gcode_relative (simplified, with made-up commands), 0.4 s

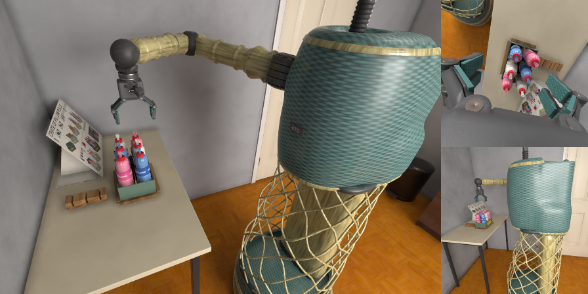R 620 -388 354, 0 1 -100, 100 -9 0, 112. Base. Camera 743 433 737, -44 -72 -54, -87 49 5

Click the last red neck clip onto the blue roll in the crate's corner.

M2
